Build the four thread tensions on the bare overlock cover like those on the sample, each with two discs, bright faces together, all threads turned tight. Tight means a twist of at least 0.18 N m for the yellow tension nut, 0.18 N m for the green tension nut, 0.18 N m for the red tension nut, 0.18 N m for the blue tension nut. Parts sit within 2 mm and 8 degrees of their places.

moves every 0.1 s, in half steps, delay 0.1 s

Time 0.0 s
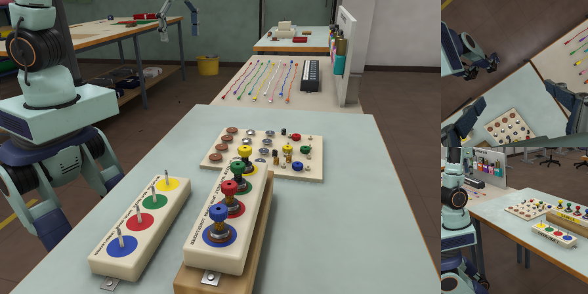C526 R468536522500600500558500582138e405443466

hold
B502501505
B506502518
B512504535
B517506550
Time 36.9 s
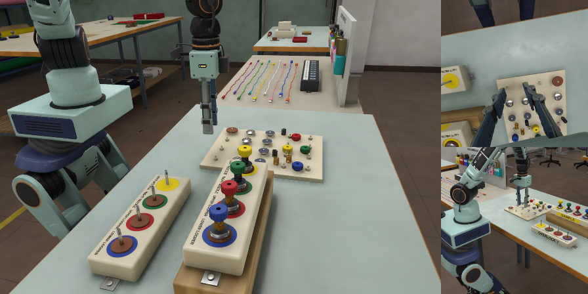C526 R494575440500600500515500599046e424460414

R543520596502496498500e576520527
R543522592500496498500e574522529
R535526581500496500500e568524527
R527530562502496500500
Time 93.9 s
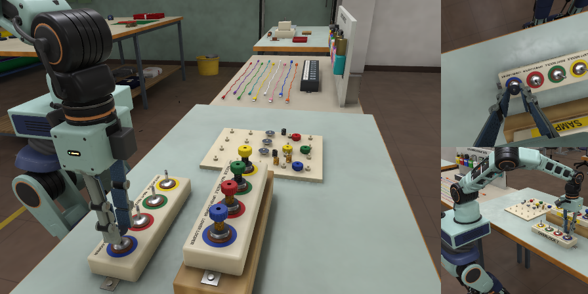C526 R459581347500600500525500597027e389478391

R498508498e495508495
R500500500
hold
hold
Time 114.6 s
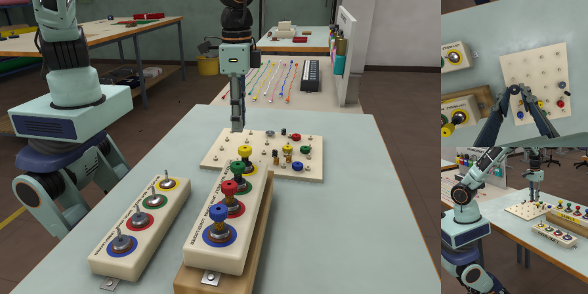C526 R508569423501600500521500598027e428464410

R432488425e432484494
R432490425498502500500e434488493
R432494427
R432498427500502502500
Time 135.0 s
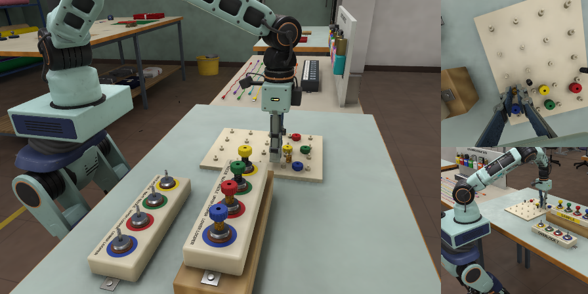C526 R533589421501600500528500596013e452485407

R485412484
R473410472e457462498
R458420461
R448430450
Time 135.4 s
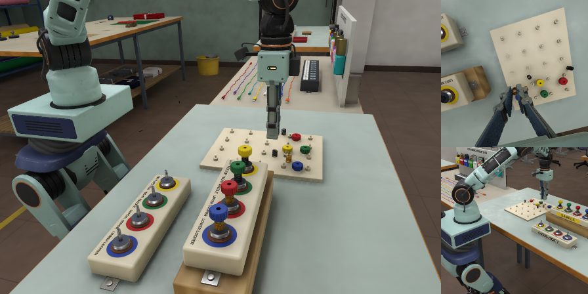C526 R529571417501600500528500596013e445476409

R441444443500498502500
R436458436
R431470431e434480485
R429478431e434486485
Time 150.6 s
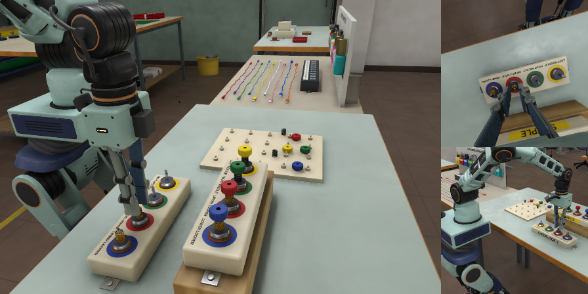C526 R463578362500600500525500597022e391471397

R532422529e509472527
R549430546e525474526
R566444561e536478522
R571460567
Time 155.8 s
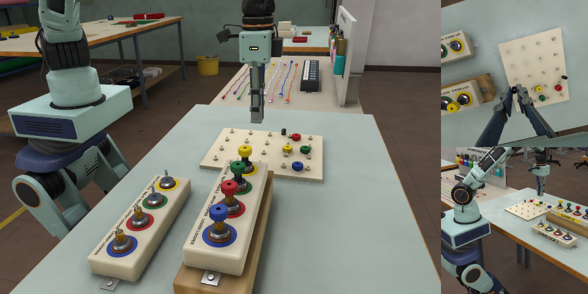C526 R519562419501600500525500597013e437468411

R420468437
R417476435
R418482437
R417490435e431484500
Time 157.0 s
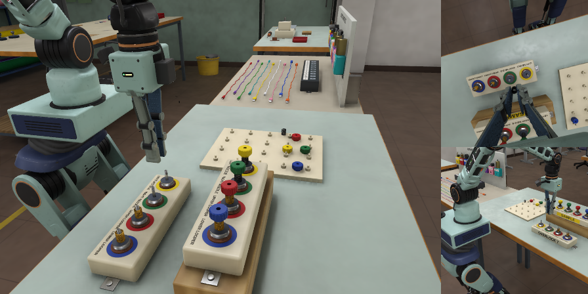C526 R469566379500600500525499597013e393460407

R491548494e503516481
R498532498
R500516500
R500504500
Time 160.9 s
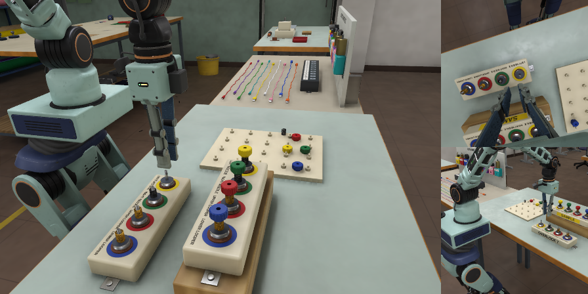C526 R474570385501600500528500596021e399460408

R573492578502506500500
R576496582502506500500
R573500580502506500500
R573502578500504500500e567512508
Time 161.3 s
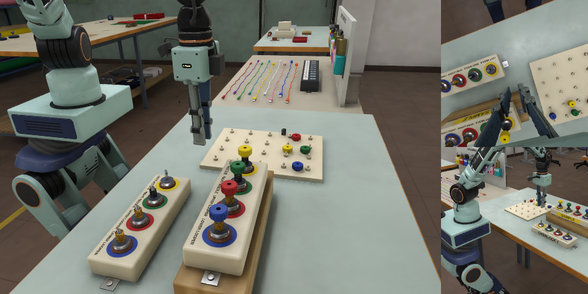C526 R490567403500600500532500595021e413460410

R573504580500504498500e568516508
R573506578502506498500e569518512
R575508580502506498500e574520515
R575512580500506500500e576524519
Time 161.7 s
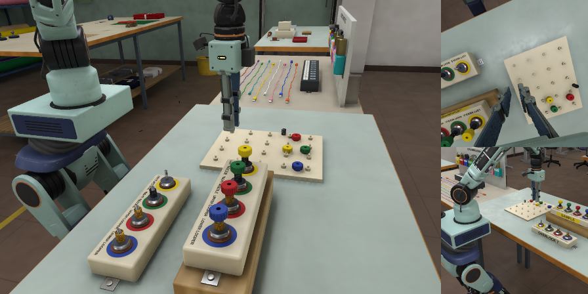C526 R508568423500600500537500593021e428463412

R573514578500506500500e575526523
R571516579500506498500e574530527
R571520577500506498500
R571524577502506498500
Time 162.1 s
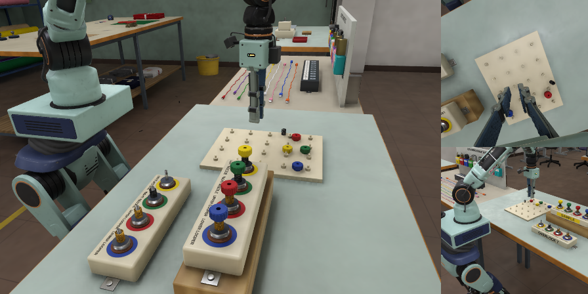C526 R524571441499600500541501591021e446469417

R570528575502504498500
R568534573500504498500
R556542561500504498500e559548534
R540544544500504498500
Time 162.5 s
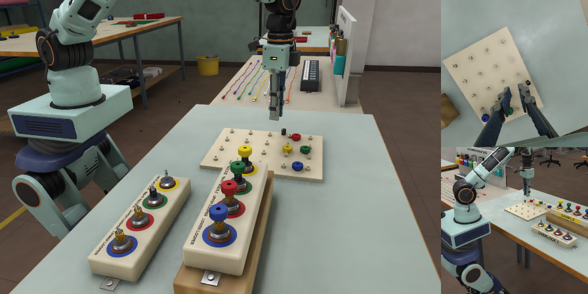C526 R540577457499600500544500590021e463478427

R522538522
R508528509
R502514500
R500506498
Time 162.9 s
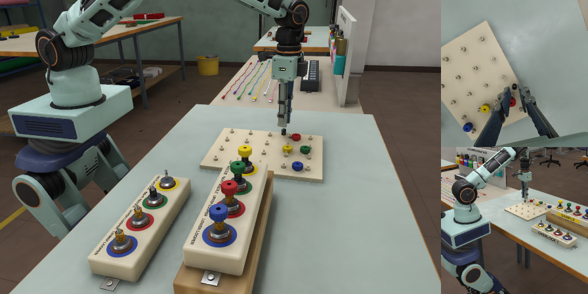C526 R546586464500600500546500589021e470485431

hold
hold
R500508500
R502518500
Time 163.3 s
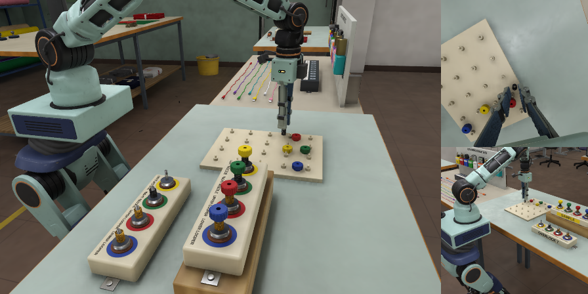C526 R546586464500600500546500589021e470486431

R502524500
R502522498
R500516498
R500510500
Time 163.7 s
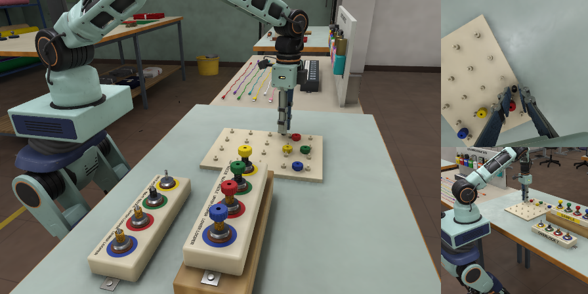C526 R546591463500600500546500589021e471488431

hold
R500502500
R500500500500500500489
hold
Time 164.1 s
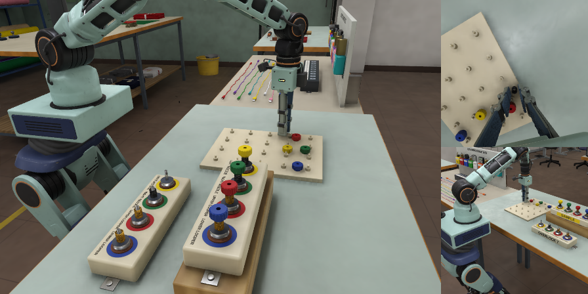C526 R546592463500600500546500589021e471488431

R500500500
hold
hold
hold
R500484500
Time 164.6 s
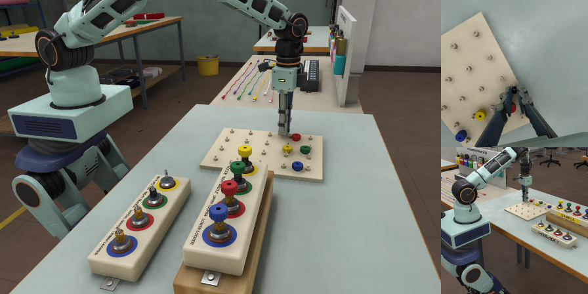C526 R546592463500600500546500589013e471488431

R498468498
R488452488e477474486
R473446474500498500500
R453450455500494500500
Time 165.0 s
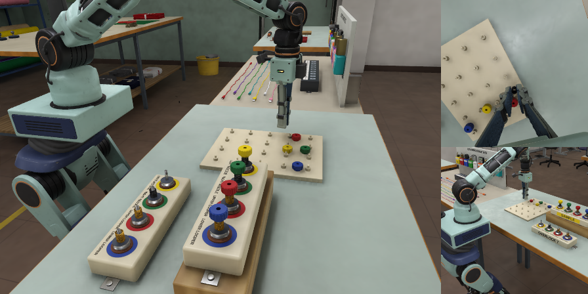C526 R544584462500600500546500589013e469485429

R437456440500494500500
R427464432500494502500
R425468430500494502500e424458459
R425474430500494502500
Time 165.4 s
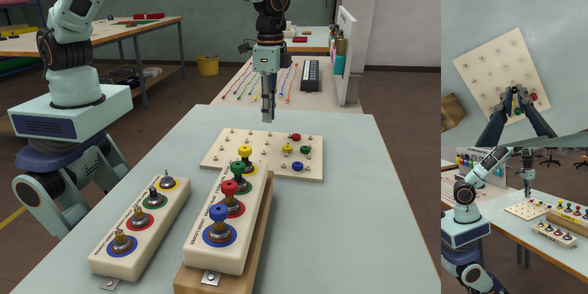C526 R530575448501600500542500591013e455473422

R424476426500494502500
R424480428500492502500
R424482428500492502500e421472478
R422484427500494502500e419476480
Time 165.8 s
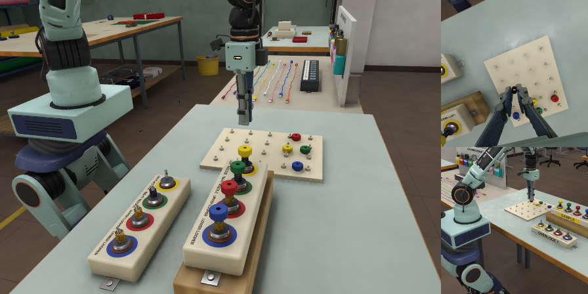C526 R513570432501600500537500593013e437464416

R422486427500494502500e420478486
R424488426500494502500e423480491
R424492428500494502500e428484495
R422496427500494502500e428488497
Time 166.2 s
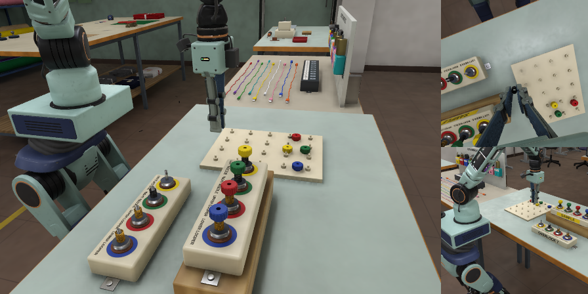C526 R496567416501600500532499595013e418459413

R422500427498494500500e433492498
R422506427498494500500e436496495
R427512432500494502500e444502492
R439524444500496502500e461510487
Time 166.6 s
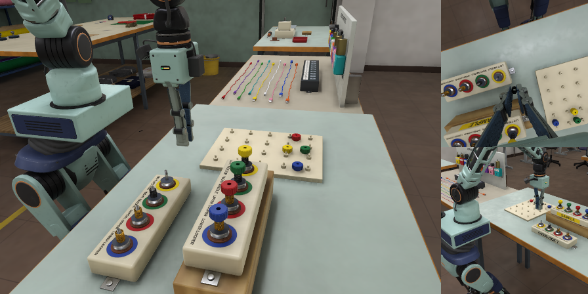C526 R479568400501600500528500596013e402457412

R454534457498496502500
R475534476
R492528491
hold
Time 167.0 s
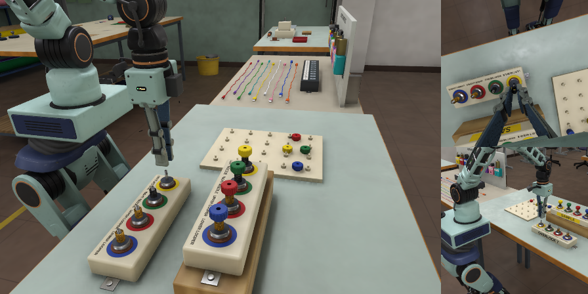C526 R470575392500600500525500597013e396459409

R500504500500500500500
hold
hold
hold
R502502500
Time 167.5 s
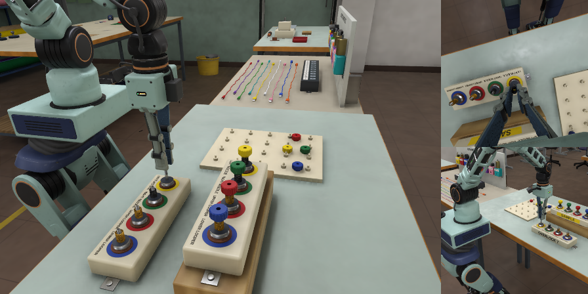C526 R470576392500600500525500597013e397460408

R502506500
R500508500
R500510500
R500512500
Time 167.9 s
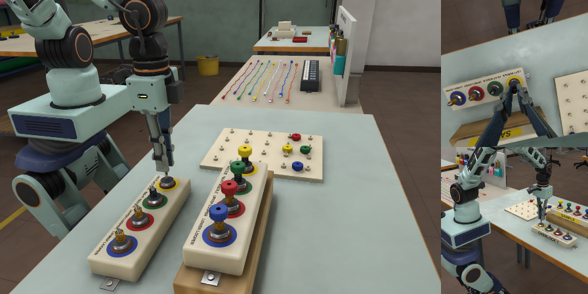C526 R470577392500600500525500597013e397460407

R500512502
R500510502
R500510500
R500512498
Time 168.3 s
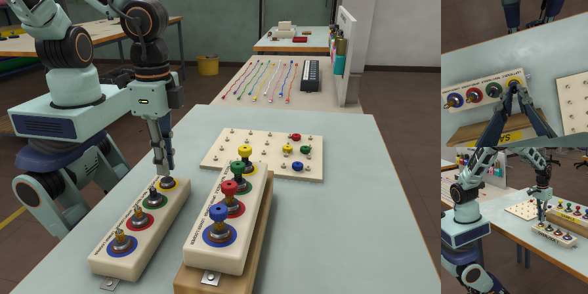C526 R471580392500600500525500597013e398461406

R500512500
R500508500
R500508500
R500506500
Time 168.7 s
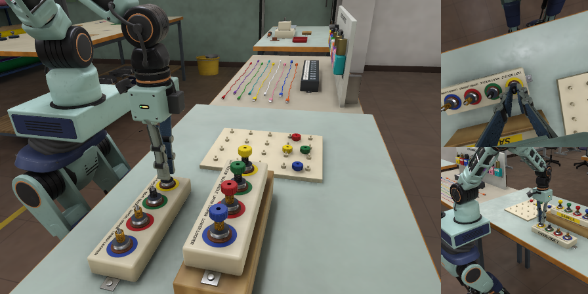C526 R471582392500600500525500597013e399462405

R500504500
R500502500
hold
hold
R500500500500500500508
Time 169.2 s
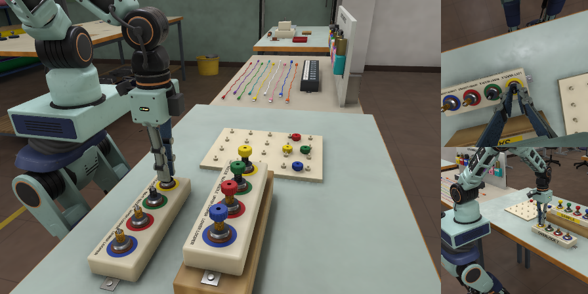C526 R470583392500600500526500597013e399462405

hold
hold
hold
hold
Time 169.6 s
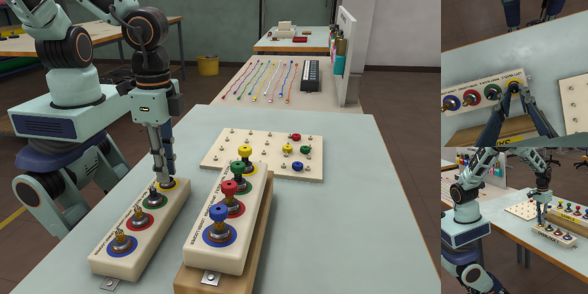C526 R470583392500600500526500597021e399462405

hold
R500484500
R502464500e486490513
R509438503e484482523
R519420505500500500515e491476530
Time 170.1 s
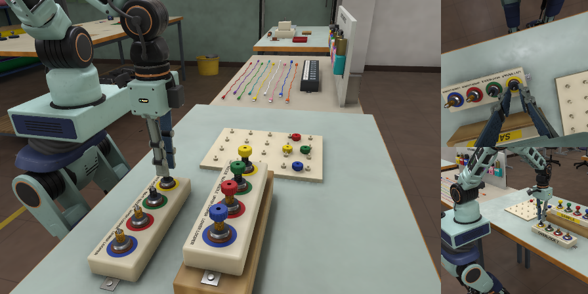C526 R471579392500600500525500597021e398461406

R543420513e512482522
R569426520500502500500e534494510
R586446525
R596462528
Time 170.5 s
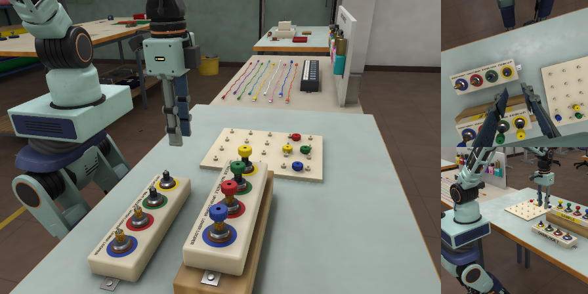C526 R482560395501600500526500596036e400458411

R601480529
R603492528500502500500e586532481
R605502528500502500500e590540480
R605512528
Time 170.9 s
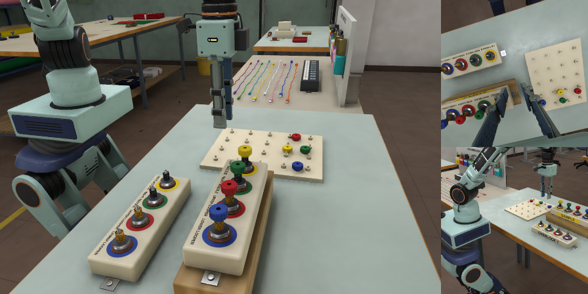C526 R505556402500600500527500596036e417462408

R603522528500502498500
R601530529
R594540526
R590550525e583560508
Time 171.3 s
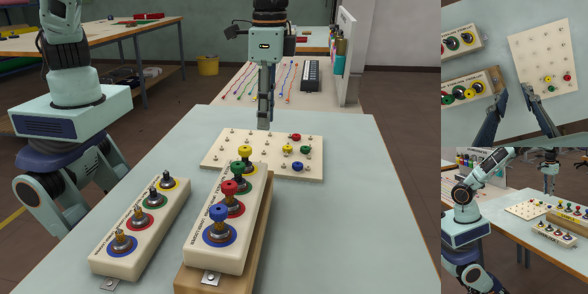C526 R527562408499600500528500596036e438472407

R581564522500502498500e574564507
R568576518e567564510
R547576512e546552506
R527568505e526540499
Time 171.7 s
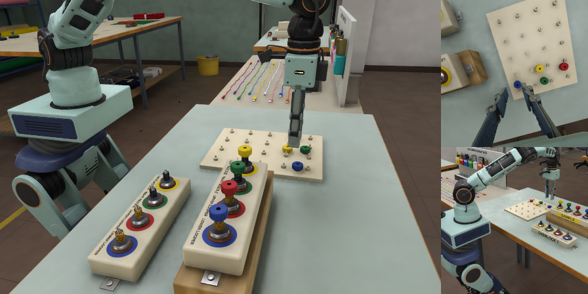C526 R544576413499600501529500596036e457487410

R512550500
R504534499
R500516500
hold
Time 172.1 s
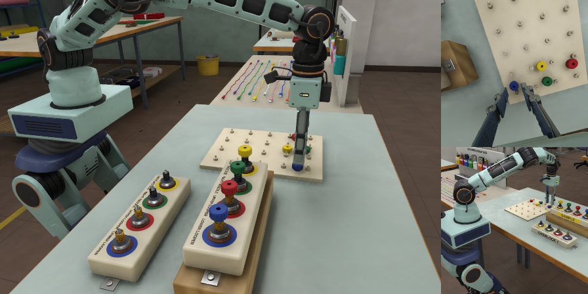C526 R546586414500600500529500596036e461494410

hold
hold
hold
R498510500
R498520500
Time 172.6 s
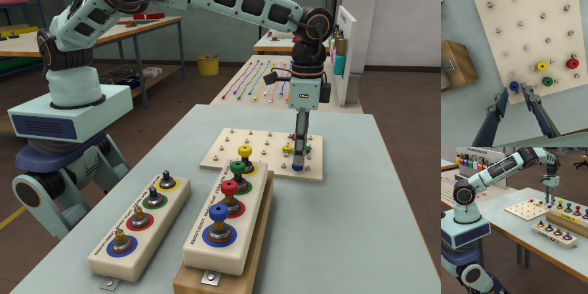C526 R546586414500600500529500596036e461494410

R498524500
R500522500
R500516500
R500510500
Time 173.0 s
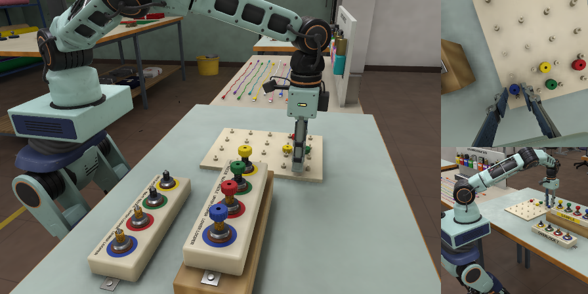C526 R546591414500600500529500596036e461495409

hold
R500502500
R500502500500502500463
hold
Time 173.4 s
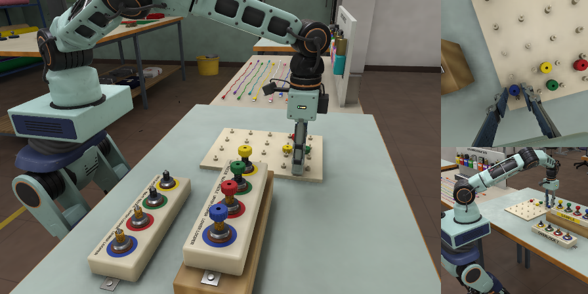C526 R546592414500600500529500596036e462496409

hold
hold
hold
hold
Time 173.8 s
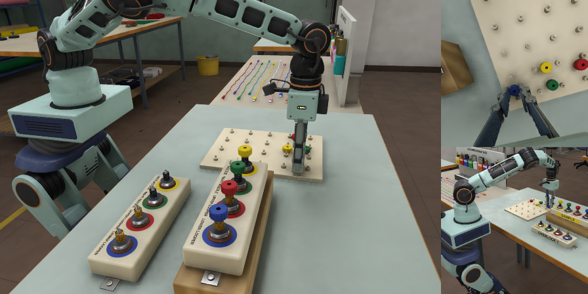C526 R546592414500600500530500596024e462496409

hold
hold
R500484500
R500466498
R497438496
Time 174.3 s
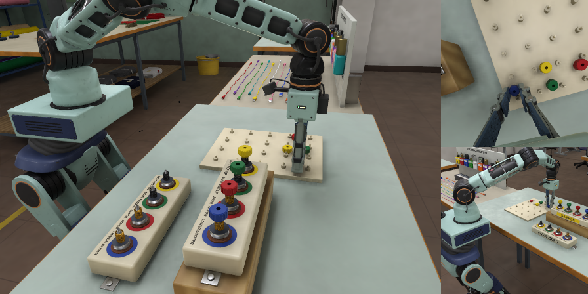C526 R546591414500600500530500596024e461495409

R491418494500498500500e480466502
R479408485e469460495
R465410474e458454493
R451420462e447452489
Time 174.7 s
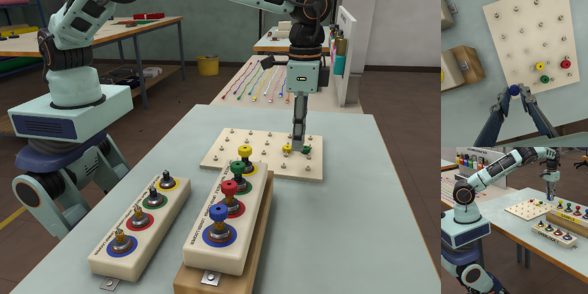C526 R543575412501600500529500596024e456487409

R439432454500498502500e438454485
R430446448e434458481
R425458442e430464482
R420468439e426468483
